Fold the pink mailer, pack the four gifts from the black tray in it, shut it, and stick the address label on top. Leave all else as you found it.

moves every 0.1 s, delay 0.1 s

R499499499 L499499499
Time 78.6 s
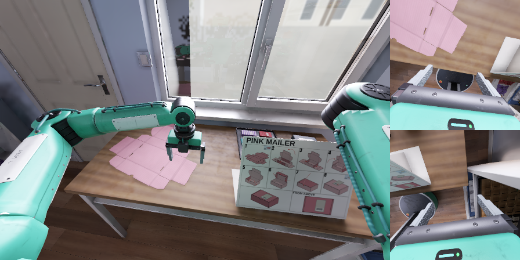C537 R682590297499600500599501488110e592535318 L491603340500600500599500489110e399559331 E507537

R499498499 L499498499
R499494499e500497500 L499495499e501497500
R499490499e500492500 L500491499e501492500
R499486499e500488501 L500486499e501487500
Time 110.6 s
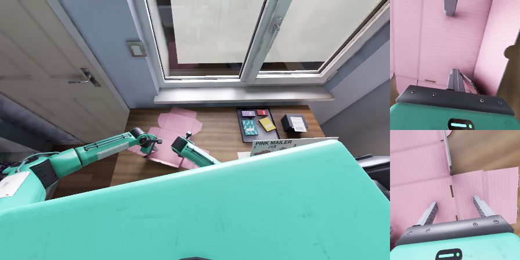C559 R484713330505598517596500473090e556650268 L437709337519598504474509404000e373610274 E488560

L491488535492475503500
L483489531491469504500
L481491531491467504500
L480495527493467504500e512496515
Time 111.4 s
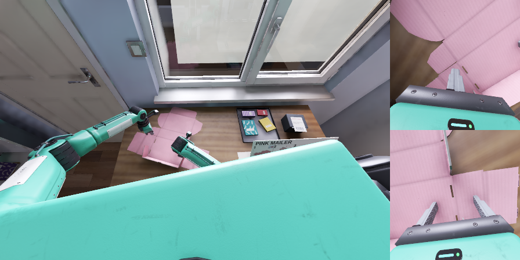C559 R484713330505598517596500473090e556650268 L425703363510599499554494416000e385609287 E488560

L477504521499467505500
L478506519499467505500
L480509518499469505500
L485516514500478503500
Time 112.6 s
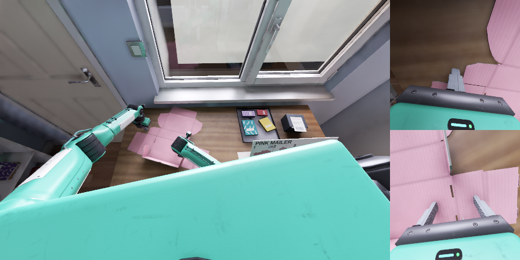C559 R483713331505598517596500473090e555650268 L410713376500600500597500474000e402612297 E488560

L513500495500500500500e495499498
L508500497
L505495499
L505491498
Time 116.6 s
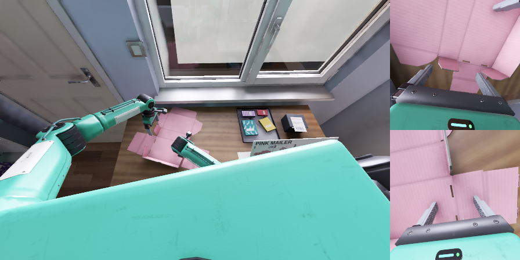C559 R484713330505598517596500473090e556650268 L431692367497599488479488403110e393601299 E488560

L499519501498502500500
L499507501
hold
hold
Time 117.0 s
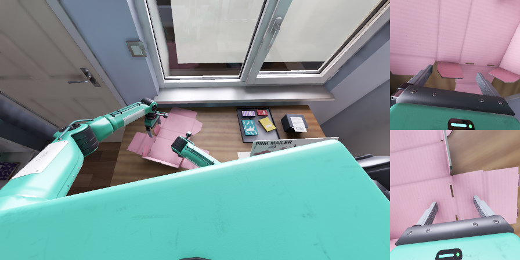C559 R484713330505598517596500473090e556650268 L431700368496599485473484405110e399604301 E488560

hold
hold
hold
L499501501
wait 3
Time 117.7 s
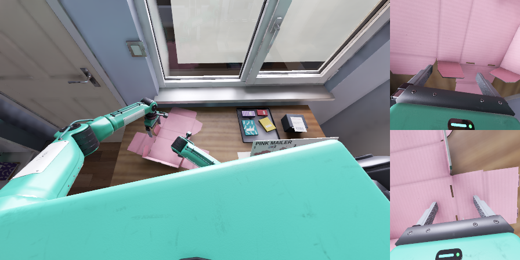C559 R484713330505598517596500473090e556650268 L431701368496599485473485405110e400604301 E488560

R500516499 L497500494
R500518499 L495499488
L494494486
L496489487
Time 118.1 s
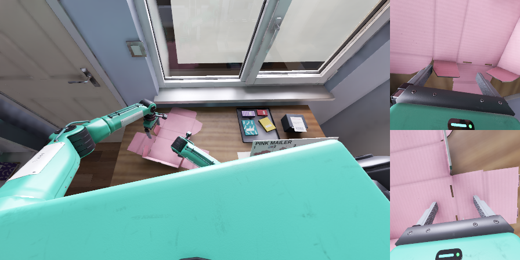C559 R483713330505598517596500473090e555650268 L430700365496599486473485405110e396604299 E488560

L495487485e479491493
L494488482
L493490478
L492492475
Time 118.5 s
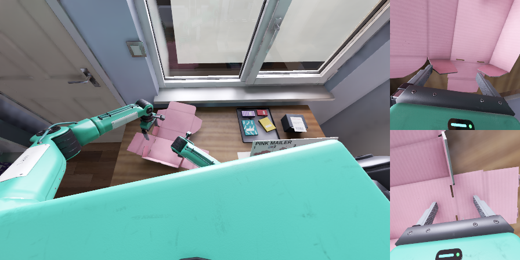C559 R483713330505599517597500474090e555650268 L428694359496599487473486405110e387601296 E488560

L491495474
L491499474
L492502473
L492505473
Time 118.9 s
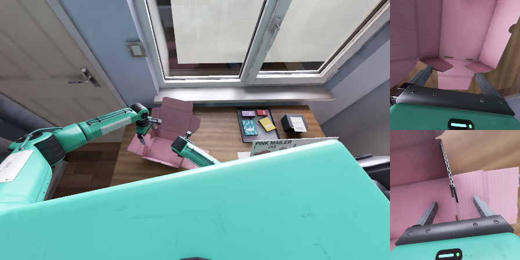C559 R483713330505598517597500474090e556650268 L425691350496599487473487405110e378599290 E488560

L492508475
L493510479
L496511487500501500500
L498510496502503499492
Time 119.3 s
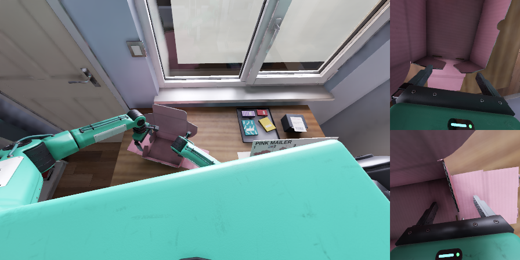C559 R483713331505598517597500474090e556650269 L423693341496599487473487405110e372600284 E488560

L500508502
L501506506499501500485
L502508508500500500500
L503508508502499499486
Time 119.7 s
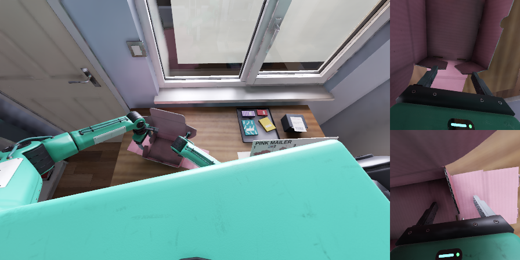C559 R483713331505598517597500474090e556650269 L423694342497600491470491405086e372600282 E488560

L503511508505499498500
L503510507508499498487e498502496
L502510504505499498500
hold
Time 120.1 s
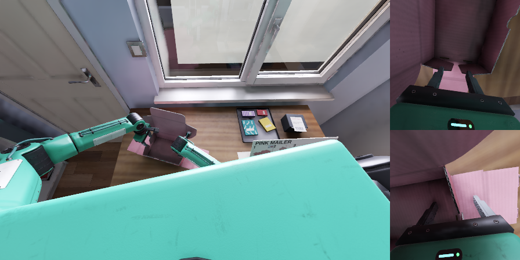C559 R483713331505598517597500474090e555650269 L424695346500600501471501404057e371601281 E488560

hold
R502509498501501500500
R502501498503501499460
R502499498507501498460e507501496
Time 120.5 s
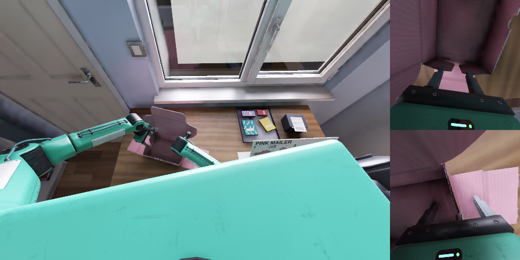C559 R484713330505598518596500474090e556650268 L425695345501600502472502404056e371600280 E488560

R502498498512500497460
R502499498514500496469
R500501499514500497460
R500502499508500498464
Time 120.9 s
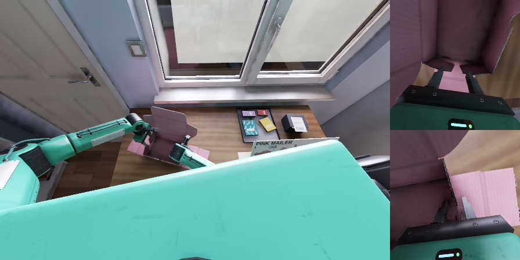C560 R484712329510593535596500473026e559650265 L425695345501600502472502404056e371600279 E488560

hold
hold
R501503500 L500505498499499500500
R502507500 L494492496499496499500
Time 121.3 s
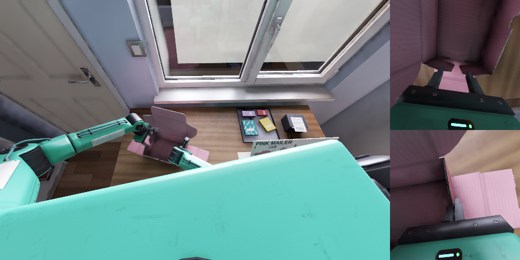C559 R484712329511591539596500473002e559650264 L425695345501600502472502404057e371600280 E488560

R502512500 L486479493500491497460
L477479497500481496460
L471492502498472497460
L467502506497468498475
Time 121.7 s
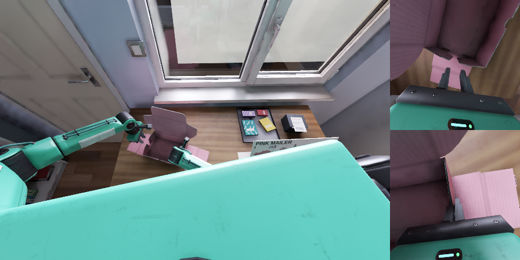C559 R484712330511592539596500473002e558650264 L417689344505600503493503400016e365597275 E488560

L466505508498467499500
L468508508498467500500e497501495
L471511509498467501500
L474513511499467502500
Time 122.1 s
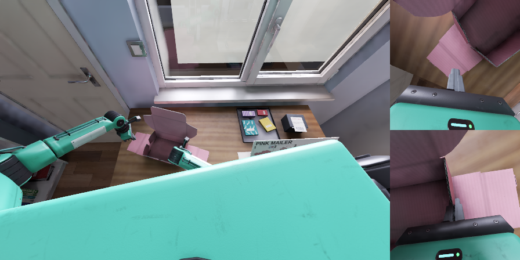C559 R484712330511592539596500473002e558650264 L403691347505600502542500409000e363597270 E488560

L476516511499467502500
L476517512498467502500
L477517512498467502500
L479519511499467502500
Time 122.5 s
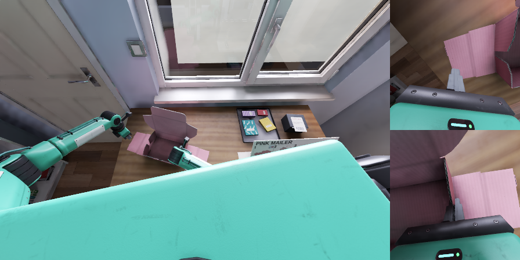C559 R484712330511592539596500473002e559650264 L392698351502600501580499440000e366601271 E488560

L482521509499469502500
L487525506499481502500e517511511
L493527504500493501500e518510511
L497522502
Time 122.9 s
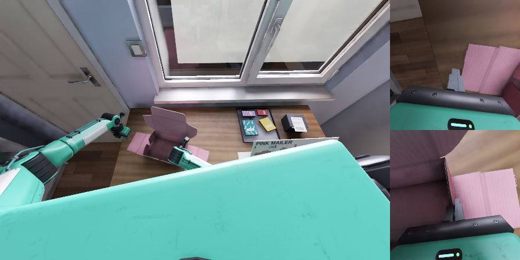C559 R484712329511592539596500473002e559650264 L384709355500600500596500473000e372606275 E488560

L499514500
L500506500
hold
R503512500
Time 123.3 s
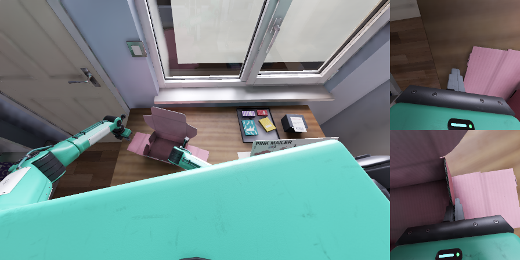C559 R483712330511592539596500473002e558650264 L383713355500600500596500473000e376609277 E488560

hold
L502504499
L507503497
L513501494
L515501494
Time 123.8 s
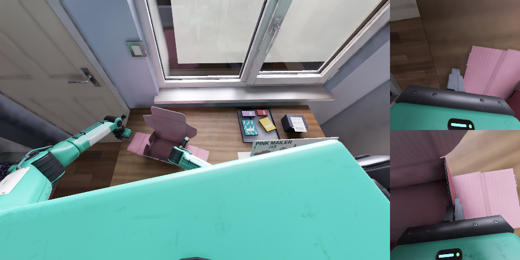C559 R484712330511592539596500473002e558650264 L385713355500600501596500474000e376609277 E488560

L511500496
L507496498
L504491499
L505487499499500497500
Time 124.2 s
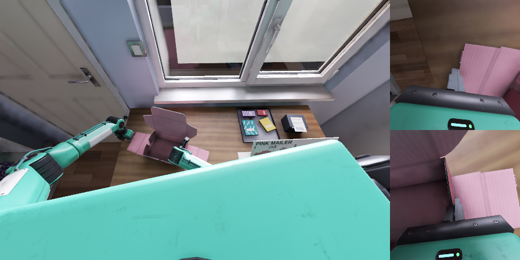C559 R484712329511592539596500473002e558650264 L388712353499600500596501473000e375609275 E488560

L506485499499500495500
L509482498498501494500
L513479497498501493500
L518479495498500493500
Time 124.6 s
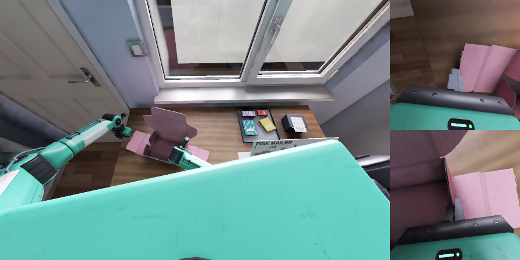C559 R484712330511592539596500473002e559650264 L389705353506600499596494473000e372607274 E488560

L518482495498500493500
L502495500498501493500
L483510505498501494500
L478527505498500495500
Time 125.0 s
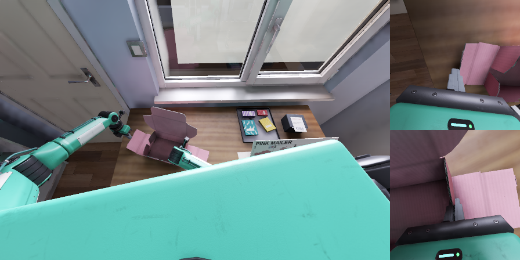C559 R484712330511592539596500473002e558650264 L391701353515599497595485473000e369605272 E488560

L484536502498500496500
L498525498499500497500
L510507496e502502501
L513492496500500497500
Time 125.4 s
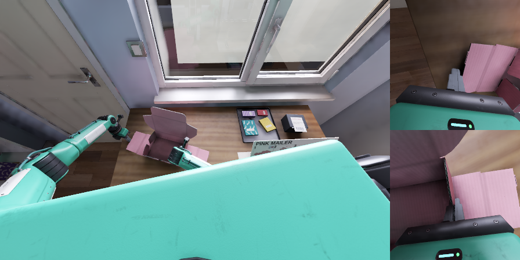C560 R484712329511592539596500473002e558650264 L387712352521598494594479474000e377611276 E488560

L512483496498500493520
L518480495496500487500
L524481493495500484540
L531487491494501481531
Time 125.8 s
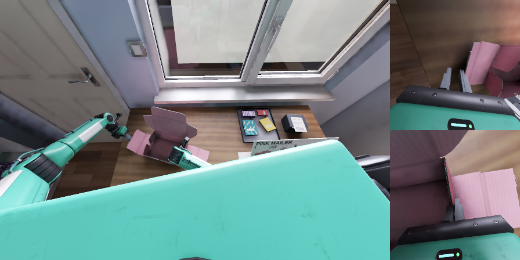C559 R484712330511592539596500473002e559650264 L393705351534594491591465475030e374609274 E488560

L527489493494501481534
L529493492494501481500
L527495492495500481507
L530496492495500481500
